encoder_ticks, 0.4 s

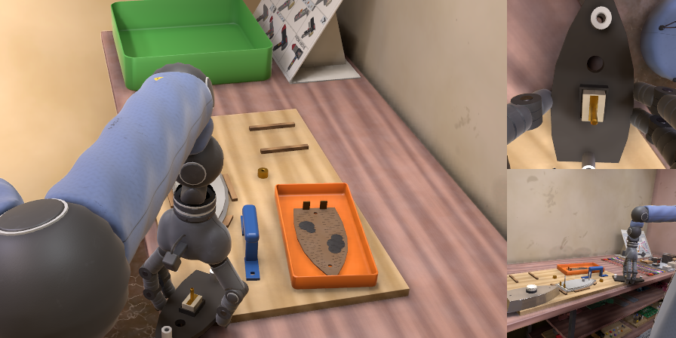R joints 135 69 -129 139 -80 13 23, 487 -389 34, -1 2 -100, -68 73 2, 79, tips 0 -51 176, 15 50 178, -15 52 178. Torso joints 548. Base. Camera 220 -1218 830, 34 78 -53, 93 -38 3
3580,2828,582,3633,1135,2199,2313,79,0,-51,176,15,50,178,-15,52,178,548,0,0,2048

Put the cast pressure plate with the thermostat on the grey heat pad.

3609,2790,600,3629,1139,2251,2317,65,0,-21,171,15,26,174,-15,28,175,548,0,0,2048
